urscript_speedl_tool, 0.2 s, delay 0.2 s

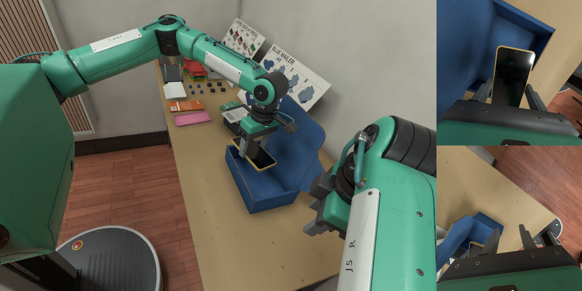R 213 357 201, -4 99 16, -47 12 -87, 44. L 148 449 477, -1 100 -1, -86 -1 -50, 72. Base. Camera 573, 6 68 73, 100 -8 0

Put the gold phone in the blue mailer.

speedl(in_tool([0.000, 0.000, 0.000, 0.00, 0.00, 0.00]), a=5) # right
rq_move(154) # right
speedl(in_tool([0.036, -0.025, 0.171, 0.02, -0.01, 0.15]), a=5) # left
rq_move(112) # left
set_base([0.000, 0.000, 0.00])
